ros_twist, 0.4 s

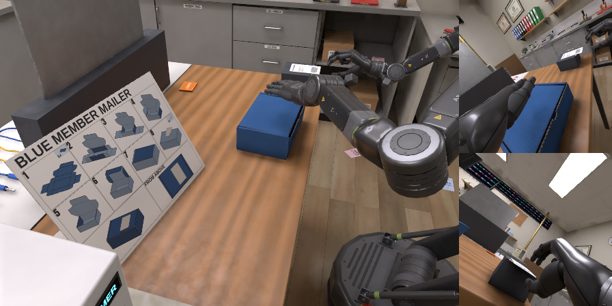R 494 -226 90, 85 28 -45, 43 14 89, 35, tips 15 21 125, 24 71 126, 6 71 125, -10 40 66, -22 39 60. L 454 201 115, 21 -27 -94, -83 46 -31, 30, tips 55 -104 74, 27 -144 97, 4 -153 102, -17 -146 96, -39 -123 85. Base. Camera 91 1065 637, 46 -66 -59, -83 -56 0

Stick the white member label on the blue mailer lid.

right_twist: {linear: {x: 0.029, y: 0.011, z: -0.009}, angular: {x: 0.00, y: -0.03, z: 0.02}}
right_gripper: {position: 0.030}
right_thumb: {thumb_x: 0.000, thumb_y: 0.016, thumb_z: 0.001}
right_index: {index_x: 0.000, index_y: 0.000, index_z: -0.001}
right_middle: {middle_x: 0.000, middle_y: -0.003, middle_z: 0.000}
right_ring: {ring_x: 0.000, ring_y: 0.000, ring_z: 0.000}
right_little: {little_x: 0.002, little_y: 0.000, little_z: 0.000}
left_twist: {linear: {x: -0.001, y: 0.000, z: 0.000}, angular: {x: 0.00, y: 0.00, z: 0.00}}
left_gripper: {position: 0.029}
left_thumb: {thumb_x: 0.000, thumb_y: 0.000, thumb_z: 0.000}
left_index: {index_x: 0.000, index_y: 0.000, index_z: 0.000}
left_middle: {middle_x: 0.000, middle_y: 0.000, middle_z: 0.000}
left_ring: {ring_x: 0.000, ring_y: 0.000, ring_z: 0.000}
left_little: {little_x: 0.000, little_y: 0.000, little_z: 0.000}
cmd_vel: {linear: {x: 0.000, y: 0.000}, angular: {z: 0.000}}
